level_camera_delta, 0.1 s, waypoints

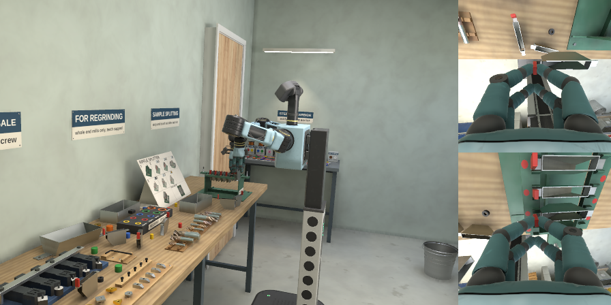R 58 451 2357, 4 99 12, 29 -12 95, 0, tips 19 -5 130, 19 10 131, -19 5 130, -19 -5 129. L 73 399 2117, 3 100 9, 27 -10 96, 0, tips 19 8 130, 19 -7 131, -19 -6 130, -19 4 130. Base. Camera 623, 1 14 99, 100 -5 0

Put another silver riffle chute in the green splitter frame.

R500512500500500500500t500523486i500462471m500469476r500531476 L501499501500500500501t500475485i500537472m500533475r500466474
